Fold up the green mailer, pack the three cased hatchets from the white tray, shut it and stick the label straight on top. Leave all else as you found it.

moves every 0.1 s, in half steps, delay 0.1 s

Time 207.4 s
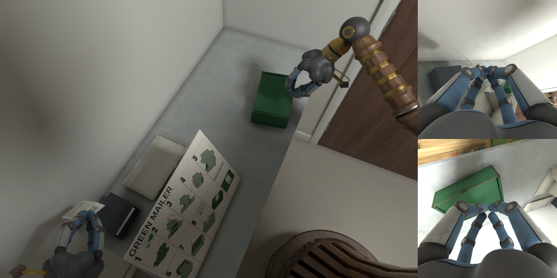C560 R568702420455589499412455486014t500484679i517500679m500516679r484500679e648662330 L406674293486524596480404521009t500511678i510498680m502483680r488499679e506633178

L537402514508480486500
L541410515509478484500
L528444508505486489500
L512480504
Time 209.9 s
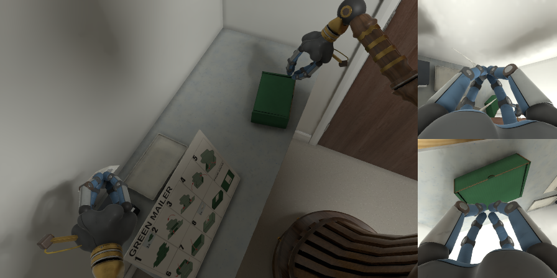C560 R573702447455589496413455479014t500484679i517500679m500516679r484500679e660662367 L428652313465521591464407508009t500511678i510498680m502483680r488499679e538624188

L501498498 B525442521
B524444519
B522449517
B519456515
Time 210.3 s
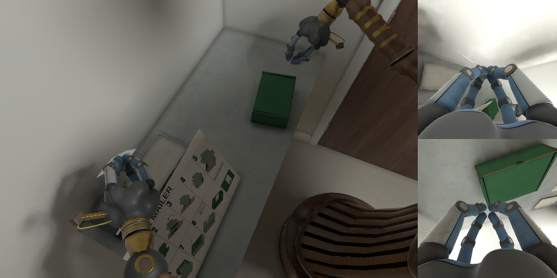C560 R574702465455589493415455474014t500484679i517500679m500516679r484500679e665662386 L437652323460521589464407506009t500511678i510498680m502483680r488499679e551624202

B515464512
B511472509
B507482506
B503492503
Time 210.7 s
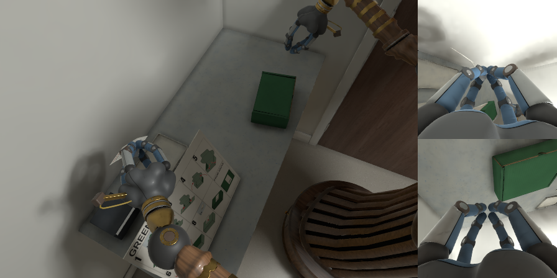C560 R575702480455589491416455470014t500484679i517500679m500516679r484500679e669662405 L444651332456521587464407505009t500511678i510498680m502483680r488499679e564624216

hold
hold
hold
hold
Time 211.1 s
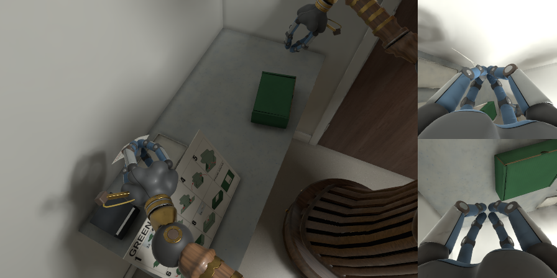C560 R575702480455589491416455470014t500484679i517500679m500516679r484500679e669662405 L444652331456521587464407504009t500511678i510498680m502483680r488499679e564624217

hold
hold
hold
hold
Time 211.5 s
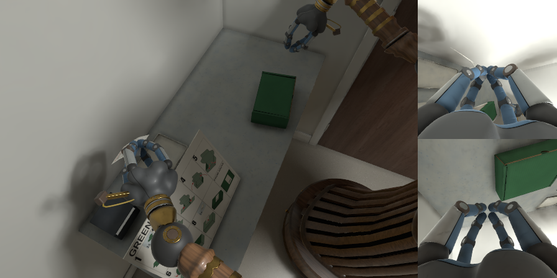C560 R575702480455589491416455470014t500484679i517500679m500516679r484500679e669662406 L444652332456521587464407504009t500511678i510498680m502483680r488499679e564624217

hold
hold
hold
hold
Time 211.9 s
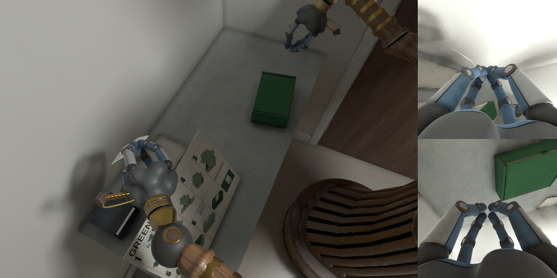C560 R575702480455589491416455470014t500484679i517500679m500516679r484500679e669662406 L444652332456521587464407504009t500511678i510498680m502483680r488499679e564624217

R496498496500498497500 L536502535501500499500
R486498488500496494500 L566510567504500496500
R482500484499496493500 L579512580503500494500
R482500484499496493500 L577512578503500494500
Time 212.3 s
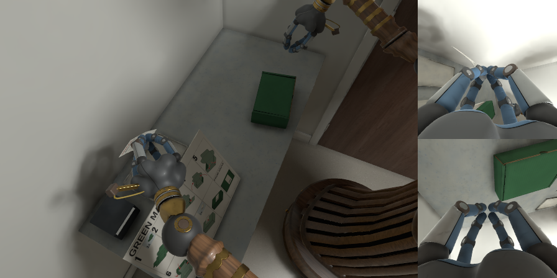C560 R573702479458590491415457469014t500484679i517500679m500516679r484500679e668662406 L450653339456521588462408503009t500511678i510498680m502483680r488499679e565625217

R483498485499496493500 L577512578506500494500
R483498485499496493500 L577512578506500494500
R483498485500496494500 L576514577503500494500
R482498484500496494500 L576518574503502494500
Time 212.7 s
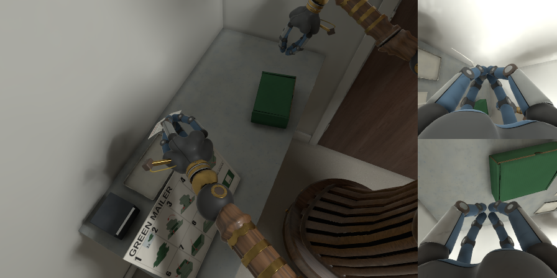C560 R569702476463592489414461467014t500484679i517500679m500516679r484500679e664660409 L467656357457519588458409499009t500511678i510498680m502483680r488499679e562622216

R483498485500496492500 L579520571506502494500e442476517
R483498485500496492500 L582520571506500494500e444486525
R483500485499496493500 L580522570503500494500e462508536
R483500485499496493500 L580526570503500494500e485532542
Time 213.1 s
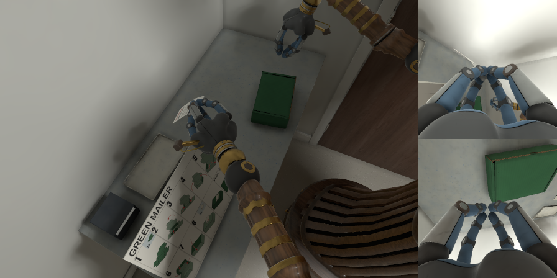C560 R565702472469594488413467464014t500484679i517500679m500516679r484500679e661659410 L483661373458518589454411496009t500511678i510498680m502483680r488499679e550615218

R483498485500496494500 L582530566503500494500
R485498484500496494500 L583532564503500494500
R483498485499496493500 L582532563504500493500
R481498485499496493500 L580532564506500494500e511554553
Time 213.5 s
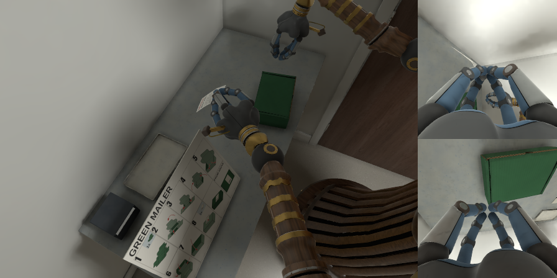C560 R561702468475596487412472461014t500484679i517500679m500516679r484500679e656657413 L503668390458518589450414493009t500511678i510498680m502483680r488499679e549627230

R483498485499496493500 L580534564504500496500e513554554
R485498484499496493500 L582534563503502494500r505499498e518554554
R483498485500496494500 L579534560503500494500e526554553
R483498485500496494500 L579534557503500494500r505499497e531552556
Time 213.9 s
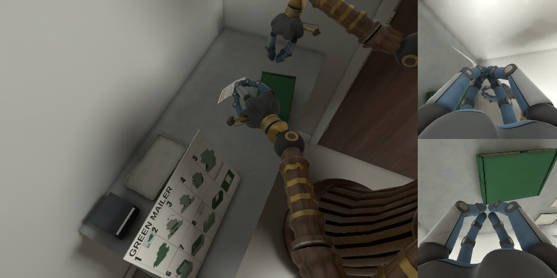C560 R556702465481597485412476459014t500484679i517500679m500516679r484500679e652655414 L520676404459516590446416491009t500511678i510498680m502483680r488499679e554639242

R482500484499496493500 L579536557503500494500e537550556
R482498484499496493500 L578538556503500494500e541548558
R483498485499494493500 L579540554504500496500e544546558
R483500485500496494500 L578540553504500496500e544544558
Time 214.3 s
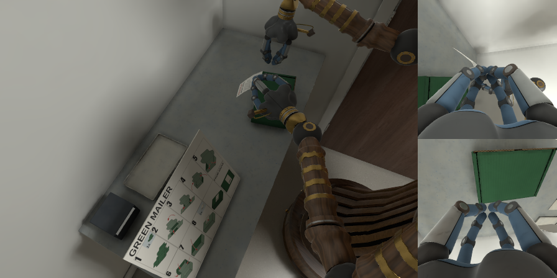C560 R552702462486598484412480456014t500484679i517500679m500516679r484500679e648653416 L534684415459515590443419488009t500511678i510498680m502483680r488499679e561647251

R483498485500496494500 L578540553503500494500e544540558
R482498484499496493500 L577540551503500494500e544536558
R482498484500496492500 L575540550503500494500e545532559
R483498485500496494500 L570538547503500494500e541526555
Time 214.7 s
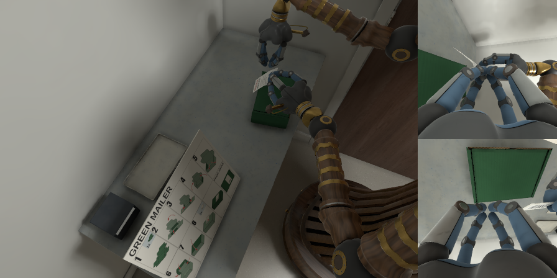C560 R548703458493598483413486453014t500484679i517500679m500516679r484500679e641650418 L553694428459514590440421485009t500511678i510498680m502483680r488499679e573658266

R492498491500498497500 L545524529
hold
hold
hold
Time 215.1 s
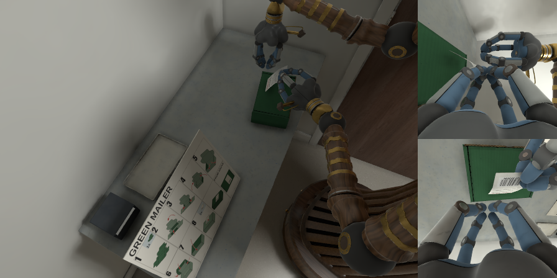C560 R546703457495599484413488452014t500484679i517500679m500516679r484500679e640649418 L561698434460513591439423484009t500511678i510498680m502483680r488499679e577660271

hold
hold
L500500500
L499500499
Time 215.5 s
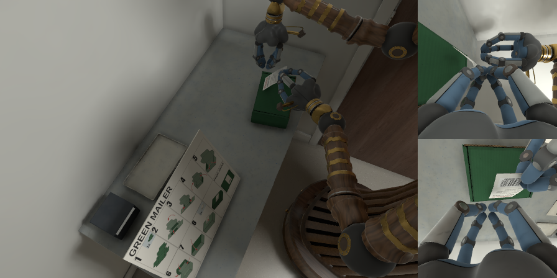C560 R546703457495599484413488452014t500484679i517500679m500516679r484500679e640649418 L560698434460514591438423484009t500511678i510498680m502483680r488499679e576660271

R501498499 L499500499
hold
hold
hold
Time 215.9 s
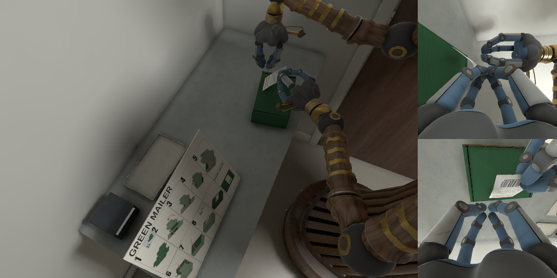C560 R546703457495599484413488452014t500484679i517500679m500516679r484500679e640649418 L560699434460514591438423484009t500511678i510498680m502483680r488499679e576660271

L502516496504502499500
L503534492506504497500e510504502
L506538492503504497500e518506502
R503498497 L510532493503502497500e513504505
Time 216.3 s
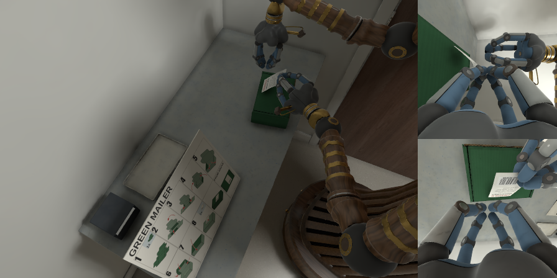C560 R546703457495599484413488452014t500484679i517500679m500516679r484500679e640649418 L560703433462512592437424484009t500511678i510498680m502483680r488499679e577660270

R500502489 L514528495501502499500
R500506480 L517526495
R501506475 L517526495
R499504476 L516524496
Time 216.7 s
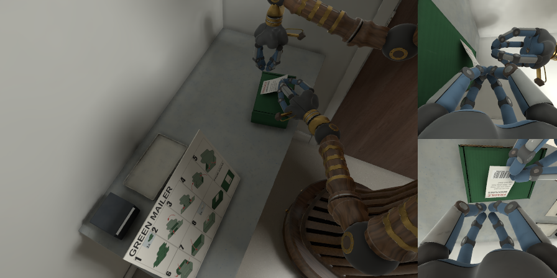C560 R546704454495599483413488452014t500484679i517500679m500516679r484500679e640650417 L563710432463511592436425484009t500511678i510498680m502483680r488499679e579661271

R500500486 L511514497
L504504499
hold
R501500499
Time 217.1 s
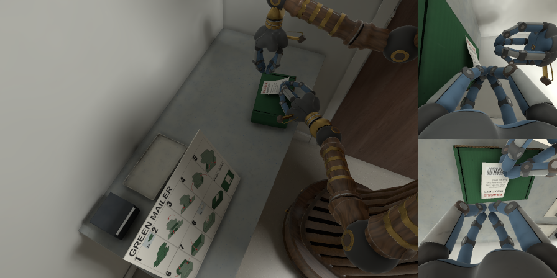C560 R546704452495599484413488452014t500484679i517500679m500516679r484500679e641650416 L564713431463511592436425484009t500511678i510498680m502483680r488499679e579661273

hold
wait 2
R501498499
hold
hold
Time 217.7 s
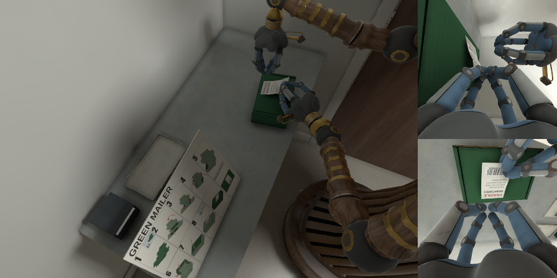C560 R545704452495599484413488452014t500484679i517500679m500516679r484500679e641650416 L564713431463512592436425484009t500511678i510498680m502483680r488499679e579661273

R500508492500498480500
R499516484501496460500
R496518482503496453500
R499518484501496455500
